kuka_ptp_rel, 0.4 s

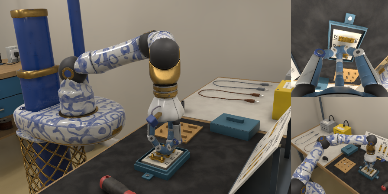R joints -25 73 -89 83 73 91 141, 567 -155 46, 0 -1 -100, -94 34 0, 0, tips 0 -5 144, 7 2 145, -6 3 145. Torso joints 424. Base. Camera 900 -715 402, -55 78 -31, 83 56 -5

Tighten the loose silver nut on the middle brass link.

PTP_REL {A1 -0.04, A2 -0.29, A3 -0.13, A4 -0.08, A5 -0.26, A6 0.17, A7 0.07}
GRIP(18.2)
SET_thumb({thumb_x 0.0, thumb_y -15.2, thumb_z 4.6})
SET_index({index_x 15.3, index_y 9.1, index_z 6.5})
SET_middle({middle_x -15.3, middle_y 9.1, middle_z 6.3})
